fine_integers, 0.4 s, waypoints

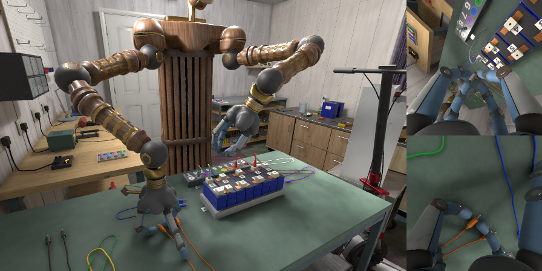R 682 -317 0, 0 0 -100, -34 94 -1, 22, tips 0 -21 162, 146 0 157, 0 20 162, -146 0 158. L 629 -65 243, -24 -44 -87, -4 90 -44, 30, tips 0 25 179, 25 0 179, 0 -25 179, -24 0 179. Base. Camera 1236 -364 529, -89 32 -33, 34 94 1
68184,-31717,-15,-5422,30927,-76,2211,0,-2136,16243,14629,-5,15736,26,2035,16225,-14595,15,15763,62851,-6487,24258,-275,-28193,6604,2969,0,2468,17859,2467,-41,17850,26,-2461,17851,-2444,12,17867,0,0,0

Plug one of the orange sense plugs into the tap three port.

68068,-31636,-134,-5408,30951,-74,2570,0,-2217,16356,14625,-5,15749,8,2443,16436,-14570,10,15684,72161,-4590,26263,3826,-25136,8479,2982,0,2477,17860,2471,-40,17817,26,-2469,17848,-2430,0,17876,-3,-9,0
